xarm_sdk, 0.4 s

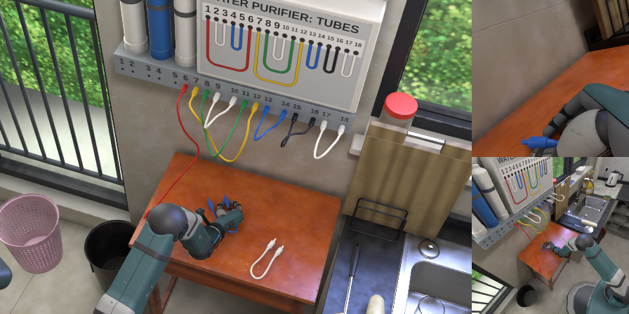R 720 -39 10, 76 50 -42, 54 -84 -2, 8, tips 16 31 125, 16 64 126, 6 43 74. Base. Camera -333 -455 1649, 59 22 -78, 40 -91 4
arm.set_servo_cartesian([719.6, -39.0, 10.4, -176.8, -65.4, 29.9])
arm.set_gripper_position(70)
arm.move_thumb(15.6, 30.8, 124.7)
arm.move_index(15.7, 63.9, 125.5)
arm.move_middle(6.3, 43.5, 73.5)
base.move(0.0, 0.0, 0.0)

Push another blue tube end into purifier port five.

arm.set_servo_cartesian([719.7, -37.9, 7.5, -176.3, -65.2, 29.3])
arm.set_gripper_position(0)
arm.move_thumb(14.7, 37.3, 124.6)
arm.move_index(15.8, 57.3, 125.6)
arm.move_middle(6.1, 43.3, 74.8)
base.move(-0.1, 0.0, 0.0)
